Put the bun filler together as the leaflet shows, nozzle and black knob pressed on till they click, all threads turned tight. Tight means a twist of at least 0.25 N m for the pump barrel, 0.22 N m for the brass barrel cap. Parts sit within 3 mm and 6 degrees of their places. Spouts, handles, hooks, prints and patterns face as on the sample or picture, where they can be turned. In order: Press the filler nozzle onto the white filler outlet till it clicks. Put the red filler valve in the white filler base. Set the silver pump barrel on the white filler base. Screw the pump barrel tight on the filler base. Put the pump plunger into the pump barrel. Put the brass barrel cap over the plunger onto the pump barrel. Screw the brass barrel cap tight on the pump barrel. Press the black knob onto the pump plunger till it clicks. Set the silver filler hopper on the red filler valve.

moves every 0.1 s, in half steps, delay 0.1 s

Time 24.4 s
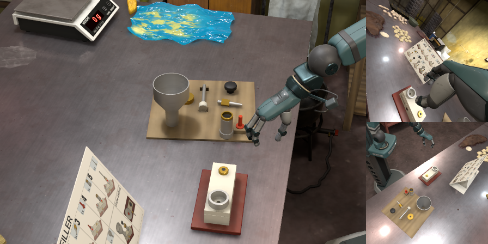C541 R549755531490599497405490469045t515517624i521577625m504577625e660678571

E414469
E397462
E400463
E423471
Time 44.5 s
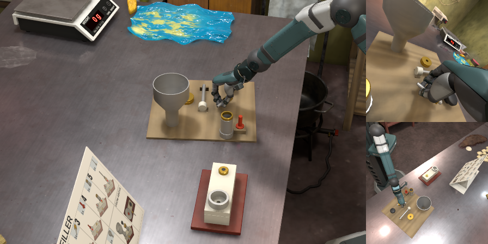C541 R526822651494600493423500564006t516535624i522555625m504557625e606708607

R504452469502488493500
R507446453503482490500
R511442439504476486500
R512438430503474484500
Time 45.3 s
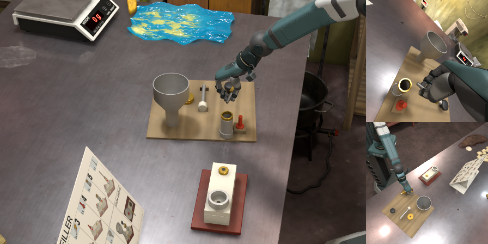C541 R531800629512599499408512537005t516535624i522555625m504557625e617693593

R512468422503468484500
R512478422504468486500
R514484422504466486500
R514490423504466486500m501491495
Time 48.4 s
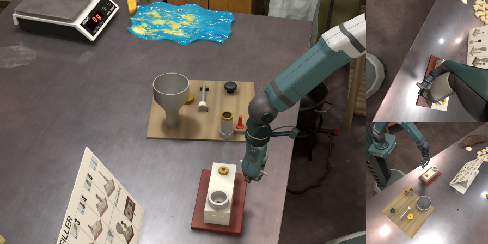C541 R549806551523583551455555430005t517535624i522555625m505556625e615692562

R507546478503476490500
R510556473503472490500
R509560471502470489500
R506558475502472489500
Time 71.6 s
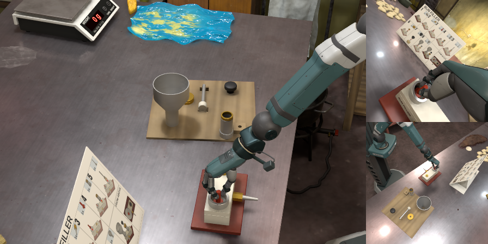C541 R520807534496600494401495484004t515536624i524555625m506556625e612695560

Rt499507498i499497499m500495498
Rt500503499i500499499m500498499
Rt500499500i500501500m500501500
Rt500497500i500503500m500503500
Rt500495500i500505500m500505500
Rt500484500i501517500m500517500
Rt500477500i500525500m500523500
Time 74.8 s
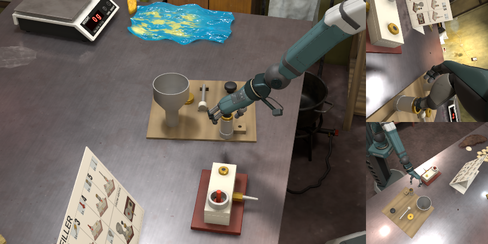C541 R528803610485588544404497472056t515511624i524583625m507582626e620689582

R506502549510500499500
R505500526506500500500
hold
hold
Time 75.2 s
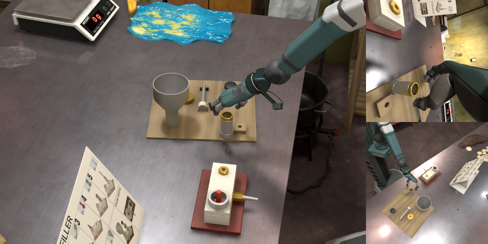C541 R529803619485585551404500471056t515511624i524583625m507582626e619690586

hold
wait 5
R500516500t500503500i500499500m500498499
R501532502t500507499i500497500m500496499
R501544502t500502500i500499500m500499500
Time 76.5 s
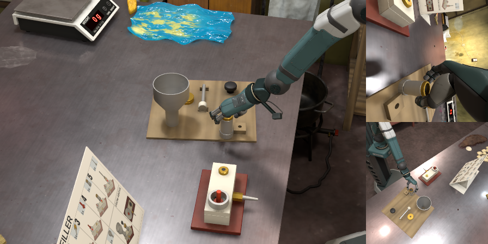C541 R529813619485585551404500471048t515517624i524580625m507579625e613695588

hold
Rm500501500
hold
Rt500505500i500495500m500495500
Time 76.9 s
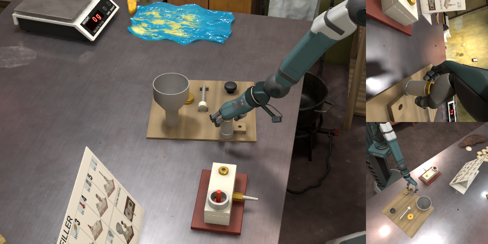C541 R529816619485585551404500471048t515516624i524579625m507578625e611696588

Rt500505500m500495500
Ri500495500m500495500
Rt500504500i500495500m500495500
Rt500504500i500495500m500495500
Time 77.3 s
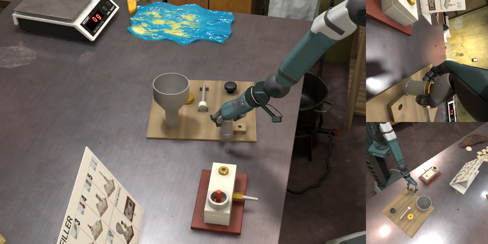C541 R529815619485585551404500471038t515520624i524573625m507573625e611696588

Ri500495500m500495500
Rt500501500i500499500m500499500
Rt500507499i499498499m500498499
Rt501513497i499495499m500495498
Rt501517496i499493498m500493497
Rt501515497
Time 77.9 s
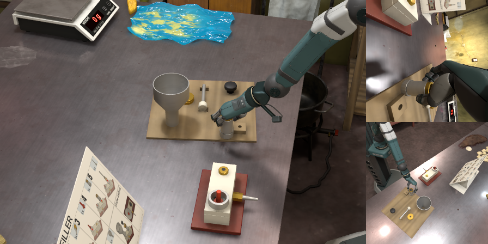C541 R529815619485585551404500471034t515522624i524571625m507571625e611696588

Rt501515497i499492499m499491498
Ri499492499
hold
hold
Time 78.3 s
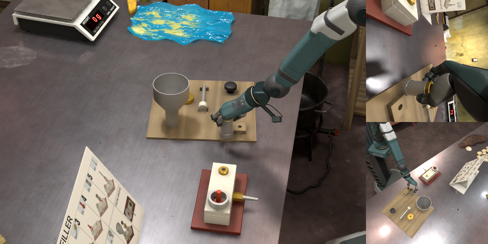C541 R529815619485585551404500471033t516523624i524570625m506571625e611696588

R499486496
R499470490
R499458471500494500500
R498454450500490500500
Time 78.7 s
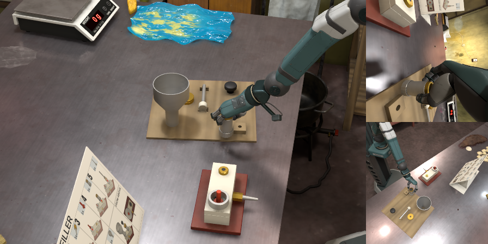C541 R529812618484585550405500470033t516522624i524570626m506570626e615693586

R497458427500486500500
R495464409500482500500
R493466403500480500500
R492468401500480500500
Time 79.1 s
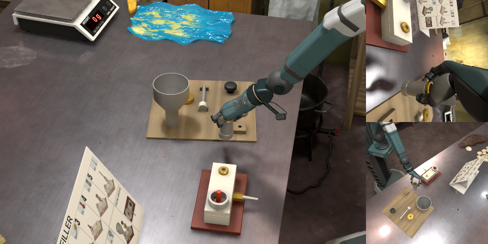C541 R528804604479585549408500461033t516522624i524570626m506570626e619690581

R492468401500478500500t499516496
R494468401500478500500
R493466399500480500500
R494468401498480501500
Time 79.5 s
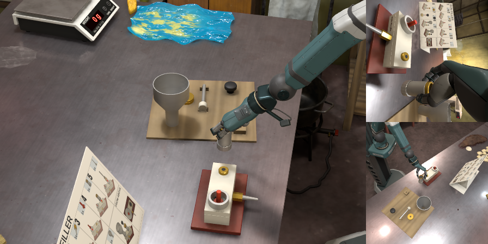C541 R526798584472585545415500447033t515522624i524570626m506570626e624687574

R493478410500482500500
R495492422500484500500
R496508451500490500500
R499520479
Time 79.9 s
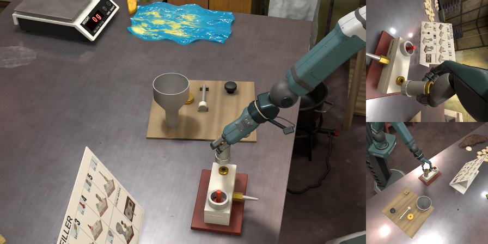C541 R525793565466585541423500436033t515523624i524570626m506570626e626686569

R500516494
hold
hold
hold
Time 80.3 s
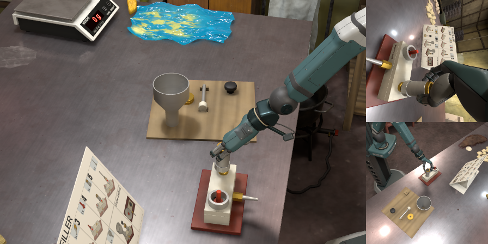C541 R525796562465585540424500435033t515523624i524570626m506570626e624687568

hold
hold
hold
hold
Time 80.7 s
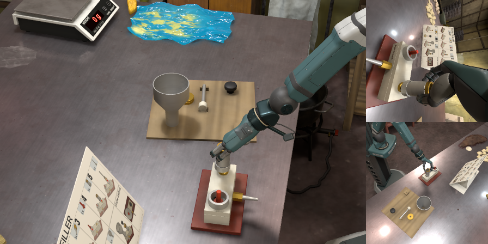C541 R525796562465585540424500435033t515523624i524570626m506570626e624687568

hold
R501498502
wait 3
R500500500498502501500
R501502502497504499500
R501504502496504495500
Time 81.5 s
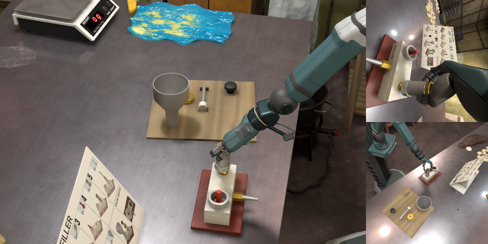C541 R525796562465585540424499435033t515523624i524570626m506570626e624687568

R501504502496506495500
R501506502
R502510499497502499500
R502510499
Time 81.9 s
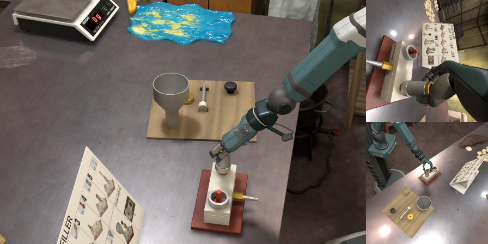C541 R525798563469587539422500438033t515523624i524570626m506570626e623687568

R502512499500500500500
R498494501
hold
hold
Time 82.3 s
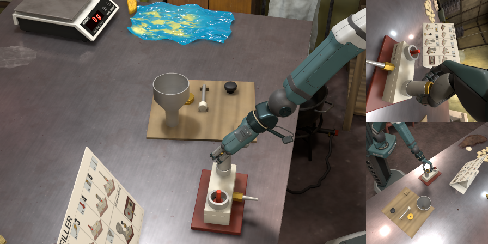C541 R525799562470587539422500438033t515522624i524570626m506570626e622688568

hold
R498492501
hold
R501498502497504497500
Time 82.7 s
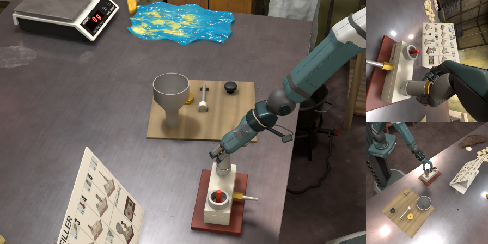C541 R525798562469587539422500438033t515522624i524570626m506570626e623687568

R499498503489514491500
R497498503481522487500
R496496501479524488500
R497496503479526488500
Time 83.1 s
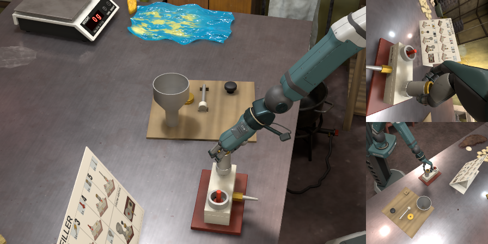C541 R525798563477591534416500445033t515522624i524570626m506570626e622688569

R497496503480526490500
R497496503480526490500
R499496503480526492500t500515497m501492497
R499498504481528494500
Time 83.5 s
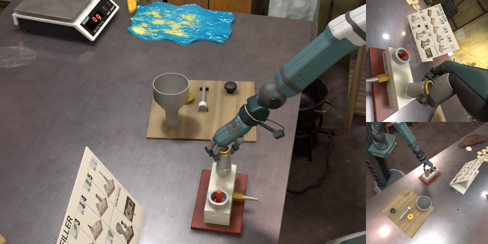C541 R524798563492597521406500465032t515523624i524569626m505570626e621688569

R499498504481528494500
R499498504480528496500
R499498503480528496500
R499496504480528498500
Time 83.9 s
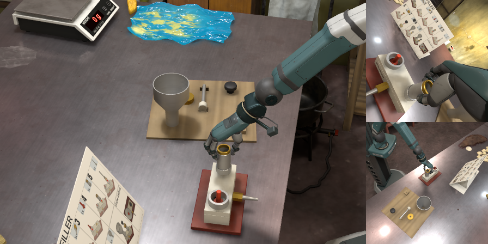C541 R524798563498600509401500483032t514522624i524569626m506570625e620688570

R499496504480528498500
R501498502483522499500
R502498499492512501500
hold
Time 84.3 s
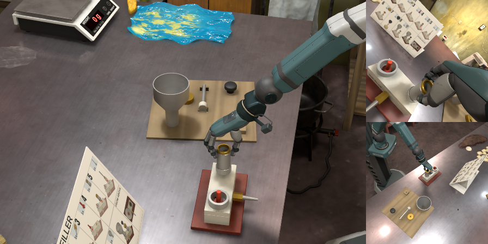C541 R524798563500600496400500502032t514522624i524569626m506570625e620688571

R500498500
hold
Rt501509498i499496499m500496498
Rt500501500i500499500m500499500
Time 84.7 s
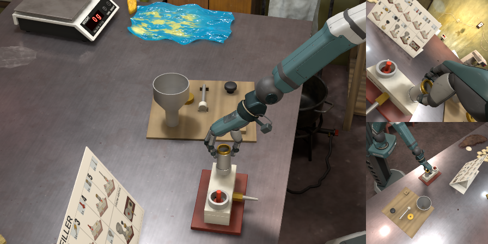C541 R524798563499600495400500504032t514522624i524569626m506570625e620688571

Rt500498500i500502500m500502500
Rt500496500i500504500m500504500
R500500500t500495500i500507500m500506500
Rt501496500
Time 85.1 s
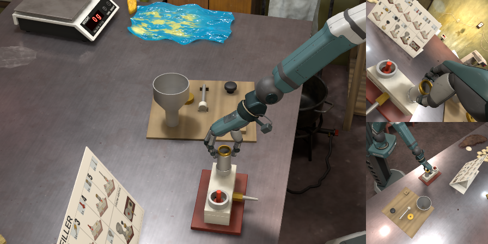C541 R524798563499600495400500504037t514519625i524571626m506572625e621688571

Rt501499500
hold
R499500492500498500500
R494504475500494500500
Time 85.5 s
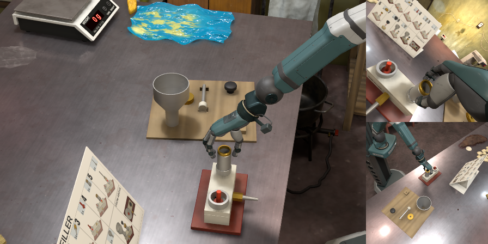C541 R524798563499600495400500504045t514516624i524577626m506576625e620688571

R494504462500492500500
R500502464500492500500
R511500475500494500500
R521500493
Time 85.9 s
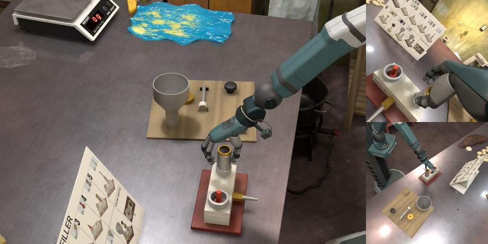C541 R524799556500600495400500498045t515517624i524577626m506576625e620689568

R523500511502500499500
R515500526502504499500
R508500537502506499500
R505500545502508499500
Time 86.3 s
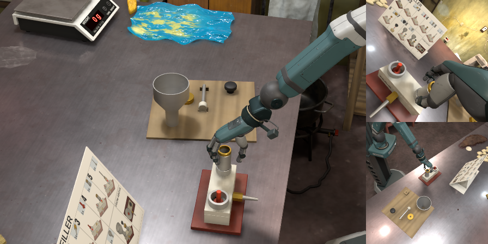C541 R527799559500600496400500499047t515517624i524577626m507580626e622687570

R503500547502508499500m499494499
R501502546502508499500i499497500m499492499
R494502540502506499500i499494499
R484500529502504499500i498493499m500499500
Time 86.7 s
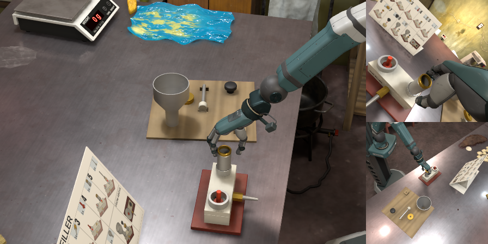C541 R527799567499600497400500504047t515517624i525582626m506576625e622687572

R475500515i499497499m500501500
R470500500502498499500i500500501m500502500
R474500486502496499500i501501500
R485500474502492499500
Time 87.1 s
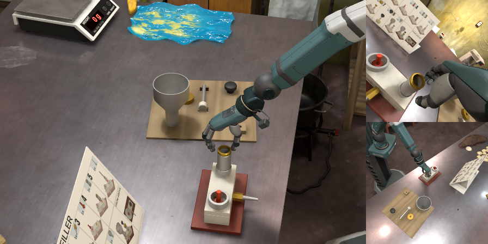C541 R522799570500600498400500504044t515517624i523576626m506576625e618690572

R496500463501492502500
R500500456501490502500t502501500
R499500454500490500500t506503500
R500500456500492500500t508508500
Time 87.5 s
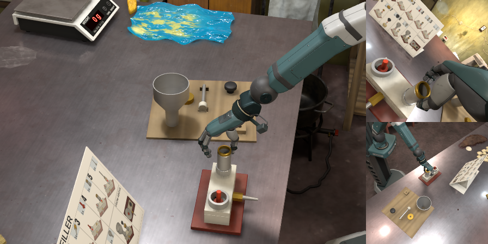C541 R521799564500600499400500498050t509511624i524576625m506576625e618690571

R505498465498494501500t507510500
R517498475498496501500t504510499
R527500487500496500500t500502500
R530500501500498500500t498499500
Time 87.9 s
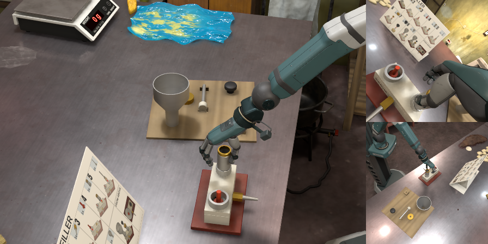C541 R523799556500600499400500494042t517519624i524576625m506576625e619689568

R524500515500502500500
R513500527500506500500t498498500
R506500536500508500500
R503502546500510500500
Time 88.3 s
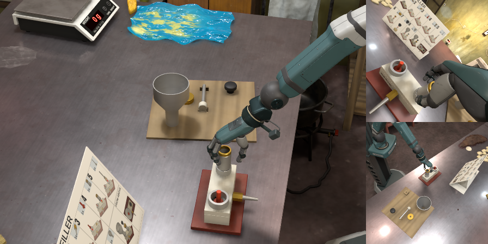C541 R528799559500600499400500495045t515518624i524576625m507581626e622687570

R501502548499510498500m499494499
R501502546499510498500m499492499
R494500540i498494500m500494499
R482500529502504499500i498493500m500499500
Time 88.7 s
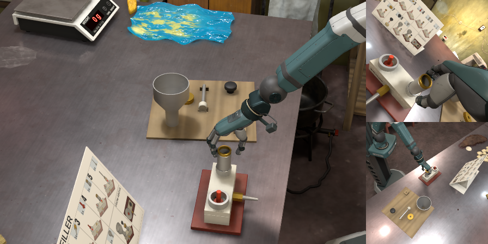C541 R527799568500600499400500502046t515518624i525581625m506575625e622688572

R474500515m500501500
R471502501500500500500i500499500
R477500487500498500500i500501500m500502500
R487498473500494500500
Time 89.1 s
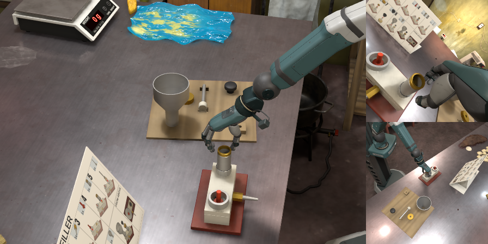C541 R523799570500600499400500503043t515517624i523575625m506575625e619689573

R496500463500492500500
R498500456501490502500
R499500454501490502500t506503500
R502500455500492500500t508507500
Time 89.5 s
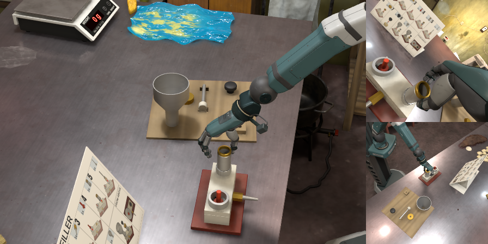C541 R521799563500600500400500496052t509510624i523576625m506577625e618690570

R507500464500494500500t508510500
R517498475500494500500t504509500
R527498487t500502500
R530500501500500500500t498499500
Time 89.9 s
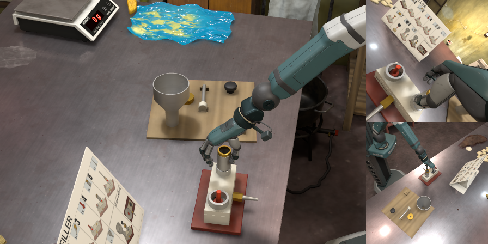C541 R523799556500600500400500492043t518518624i523576625m506577625e619689568

R522500516500504500500
R513500527500506500500
R506500536500508500500t499499500
R502502544500508500500m499496500
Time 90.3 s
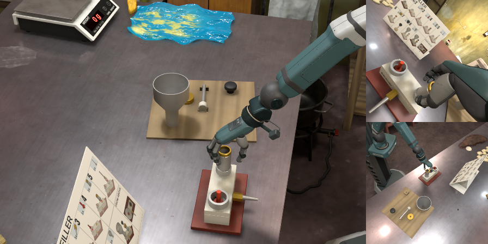C541 R528799558500600500400500493045t516518624i523576625m507580625e622688569

R501502548500510500500
R500502549500510500500m499492499
R493502541502508499500i499494500m500494499
R482500529i499492499m500499499
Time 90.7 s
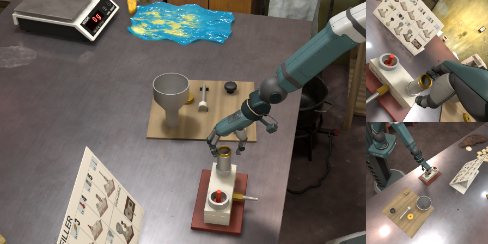C541 R527799567499600500400499500047t515517624i524582626m506576625e622688572

R473500513i500497500m500501500
R472502499i501500500
R476500485502496499500i500501500
R486498471504488501500i500501500m500501500
